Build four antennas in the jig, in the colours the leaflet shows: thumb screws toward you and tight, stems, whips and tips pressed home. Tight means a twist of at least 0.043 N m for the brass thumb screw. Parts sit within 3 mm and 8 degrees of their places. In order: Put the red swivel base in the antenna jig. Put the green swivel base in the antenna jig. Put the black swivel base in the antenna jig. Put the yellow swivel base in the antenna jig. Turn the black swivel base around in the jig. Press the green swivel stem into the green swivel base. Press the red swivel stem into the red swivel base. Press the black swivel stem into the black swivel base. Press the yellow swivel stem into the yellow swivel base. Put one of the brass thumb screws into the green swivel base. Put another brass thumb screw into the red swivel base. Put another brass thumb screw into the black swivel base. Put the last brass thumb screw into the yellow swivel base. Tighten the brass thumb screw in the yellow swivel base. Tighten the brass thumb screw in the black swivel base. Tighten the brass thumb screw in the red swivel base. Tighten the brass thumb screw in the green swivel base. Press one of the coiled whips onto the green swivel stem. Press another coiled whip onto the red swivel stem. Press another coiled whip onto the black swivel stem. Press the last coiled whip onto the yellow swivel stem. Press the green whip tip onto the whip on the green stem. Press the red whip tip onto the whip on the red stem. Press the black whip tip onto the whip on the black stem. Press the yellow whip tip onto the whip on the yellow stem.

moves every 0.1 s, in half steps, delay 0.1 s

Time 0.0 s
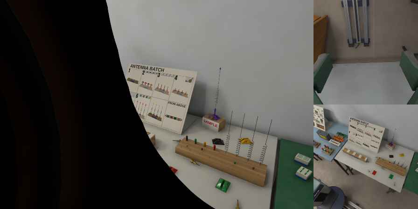C524 R512554236500600500557500582096e490502247

hold
R498502510500498500500
R498508529500492500500
R493516564500480500500
R488526598500466500500
R484536631500448500500
R481542651500432500500
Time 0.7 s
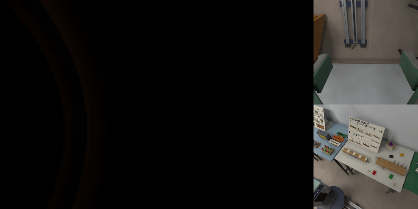C524 R511556246500600500547500588096e488505258

R481544664500418500500
R479544668500408500500
R478544669502400501500
R478546669502394501500
R478546669502390501500
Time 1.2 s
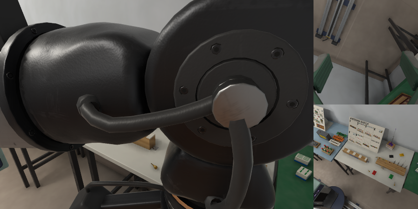C524 R508564274500600499499501600096e484511280

R478546671502386501500
R478546671502384501500
R480546672502382501500
R480546670503382499500
R480544670503384499500
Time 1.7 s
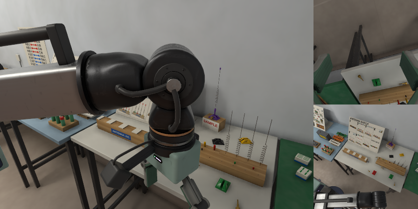C524 R503574310499600500425500566096e479520314

R478544669503388499500
R478546669500392500500
R478546669500398500500
R478546669500406500500
R480544666502416501500
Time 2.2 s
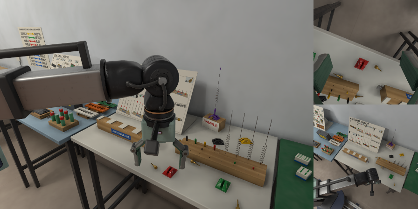C524 R499583343500600499400500499096e475528341

R480542659502428501500
R483536635502444501500
R486528604502462501500
R492518567502478501500
hold
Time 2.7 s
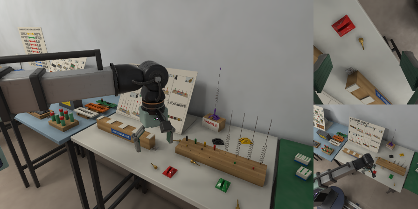C524 R496589368500600499409499460096e473533360

hold
hold
hold
hold
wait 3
B504500500
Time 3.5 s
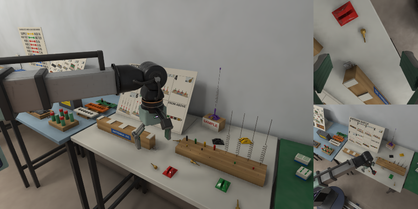C524 R496591373500600500410500456096e473534364

B515500500
B527500500
B530500500
B520500500
hold
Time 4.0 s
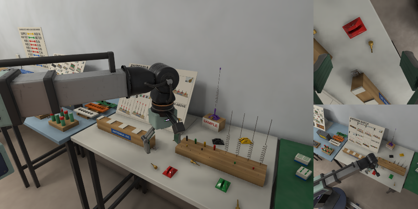C524 R504591367499600500410500456096e480534359

hold
hold
hold
hold
R501490498502500501472
R504482495
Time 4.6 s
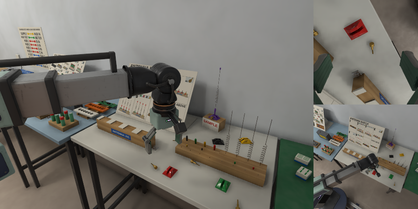C524 R504591367500600500410500456096e481534358

R513488488506502502500
R523506479511502504500
R537540469520504510500
R547568462529506513500
R545588466533506515500
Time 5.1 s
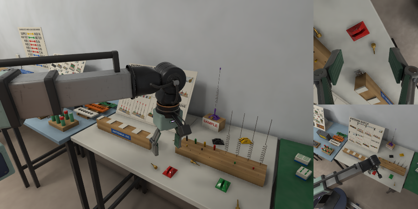C524 R507590364497600505410500456068e485534353

R539590476531506514500
R522576493524504511500
R510556508517504506500
R499532513
hold
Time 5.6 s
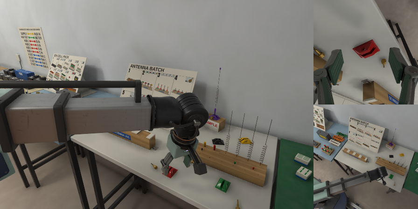C524 R513607361489596524409500460068e495550342

hold
hold
hold
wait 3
R498500506495510502472
R496502511490526503500
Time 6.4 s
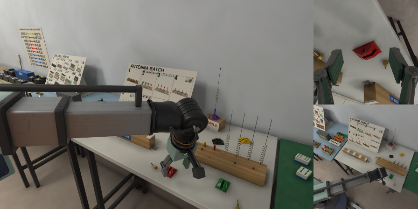C524 R513608362489596525408500460068e495550342

R491502518483550506500
R489504524476574508500
R486504525469594508500
R488504525468606505500
R488506525468610501500
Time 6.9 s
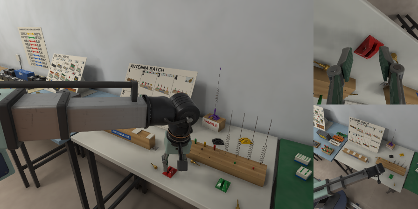C524 R511608366494599514401493507040e491549351

R489510524471604498500
R491518518478584496500
R494524511484562496500
R497528503
R499530502496518499500
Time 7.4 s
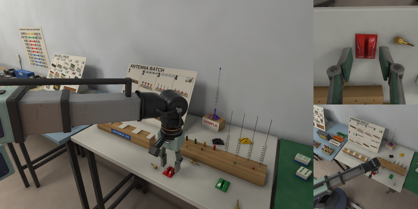C524 R510612369500600501419499558040e487552360

R500524500
R500514500500502500481
hold
hold
hold
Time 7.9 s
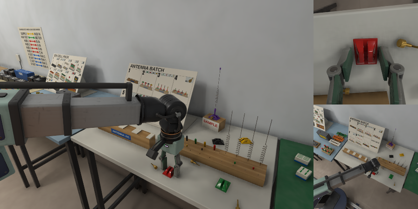C524 R510615369500600500420500560028e487554360

hold
hold
hold
R500500500500500500490
hold
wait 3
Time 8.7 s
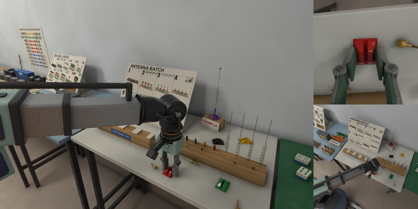C524 R510615369500600500420500560028e487554360

hold
R500484500
R499468502
R492442510499508502500
R478426524499518502500
R455420551499536504500
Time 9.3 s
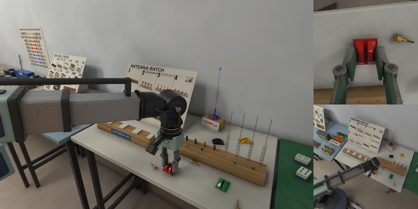C524 R509608370499600500422499563028e486548361

R430420578499552504500
R408430600498566506500
R397442613498576506500
R393452618497584507500
R390462621497590507500
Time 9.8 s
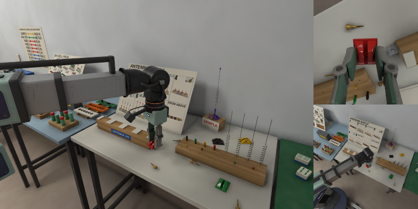C524 R492594388496600499455499589028e473537376

R389468623496594509500
R387474624495594509500
R387480624495594509500
R387486624493590508500
R388496624493584508500
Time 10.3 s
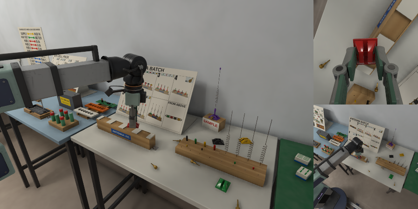C524 R471589412491600499514502599028e457533396

R392508620493576506500
R408528602493562506500
R427546579496548505500
R456554549497530503500
R477550526499518502500
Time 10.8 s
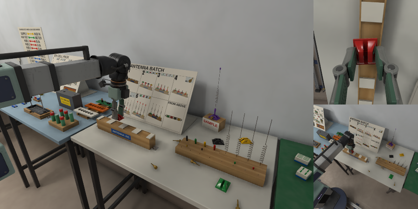C524 R454594430487599499552507585028e445537412

R492534510
hold
hold
hold
hold
hold
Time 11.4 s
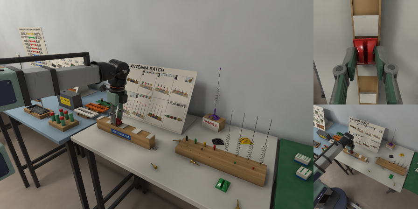C524 R453599432487599500555507583028e444541413

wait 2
R500502500
R500508500502500501500
R500512500
R500512500
R501510498
R503506499
R504504500
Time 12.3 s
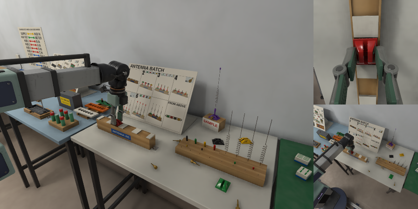C524 R453601432487599501555507583028e444543412

hold
R504502501501500498500
R502502501500500494500
R500504500501500487500
R498506499501500481500
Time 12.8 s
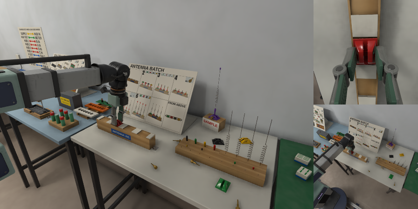C524 R453601432488599501555506583028e443543412

R496508500503500482500
R496508500502500484500
hold
hold
hold
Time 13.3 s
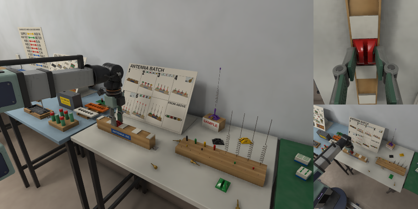C524 R453602432499600502556499583028e438543411

hold
R500502500500500500512
hold
hold
hold
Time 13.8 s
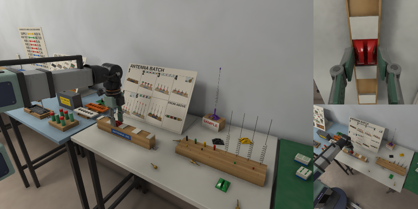C524 R453602432499600501556499583040e438543412

hold
hold
R500482500
R503464497500500500528
R517446483501498498500
R537438465499494497500
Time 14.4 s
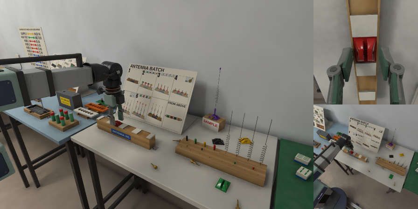C524 R453598431499600501555499583042e438540411

R570446435498490495500
R597460408498488493500
R617478388497484490500
R625492379498482489500
R629504376497480486500
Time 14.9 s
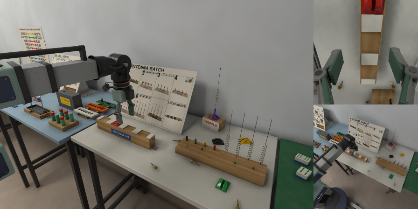C524 R471591415504600501548497588068e450534397

R631510374495478485500
R631516374495476485500
R631520374493476485500
R631524374493476485500
R632524377493476485500
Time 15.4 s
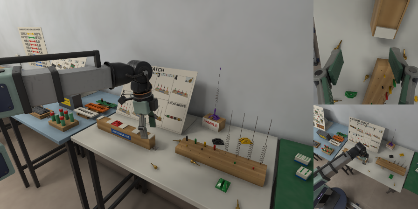C524 R493593393512599500536496593068e464536382

R634526380493476485500
R635530380493478485500
R637534383493478485500
R637538387492480486500
R635542399492484488500
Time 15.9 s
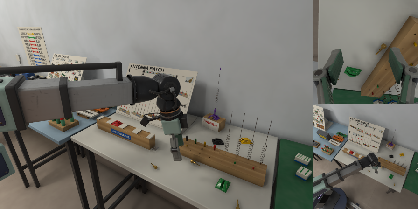C524 R522599368522597498519497598068e486542360

R628546412493486491500
R605544437495490492500
R578536459
R546524481
hold
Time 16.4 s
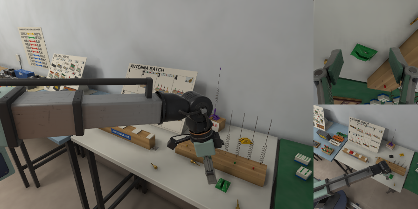C524 R541607356527596497512500599068e501549351

hold
hold
R500500500
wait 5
R507502498499488504472
R513502499495474509500
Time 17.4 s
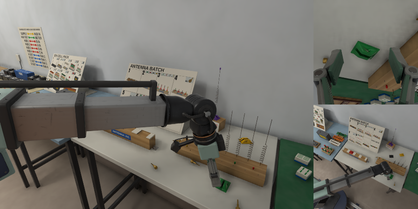C524 R542608356527596497512500599068e503550351

R521504495490450515500
R526504495485428522500
R527504495486408527500
R527504495487396529500
R526506495490394531500
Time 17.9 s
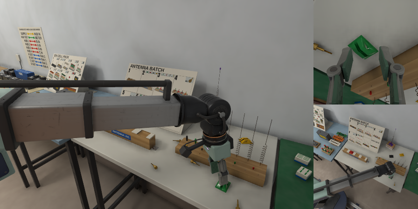C524 R547608355515599498465507594040e515550349

R524510494494398528500
R519518496498418523500
R511524498500442517500
R505530498500466511500
R503530499
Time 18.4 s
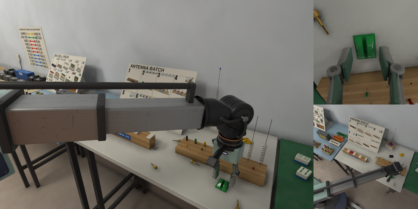C524 R550611354501600500424501565040e525551348

R500522500
R500512500500498500481
hold
hold
hold
